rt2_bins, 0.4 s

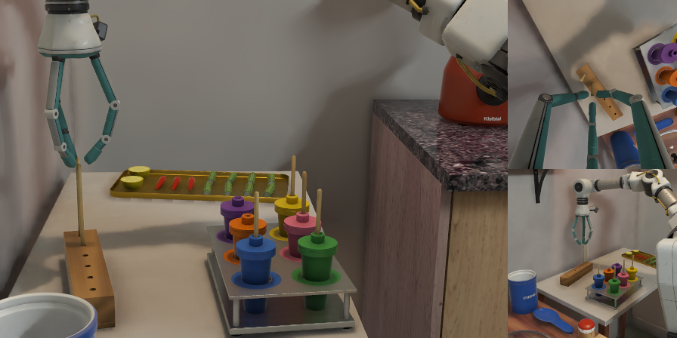R 658 -380 980, -2 3 -100, -47 88 4, 18, tips 0 -15 200, 13 8 199, -14 8 200. Camera 657 807 1301, -20 -94 -28, -98 21 1

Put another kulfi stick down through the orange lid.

0 128 128 113 126 126 128 244 128 131 128 125 126 127 131 125 127
